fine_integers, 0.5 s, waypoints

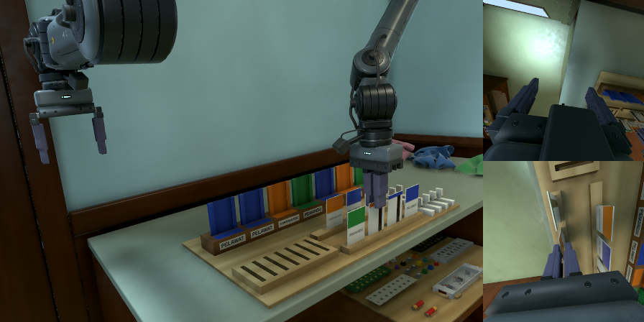R 208 -239 93, 0 0 -100, 100 0 0, 10. L 526 277 259, 0 0 -100, 0 -100 0, 94. Base. Camera -225 380 349, 82 -54 -20, -56 -82 -9
20845,-23885,9332,22203,22180,49,979,52573,27658,25935,-31416,2,0,9400,0,0,0

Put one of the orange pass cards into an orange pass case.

20880,-23868,10743,22208,22173,48,0,52573,27659,25938,-31416,1,0,9400,2,7,3
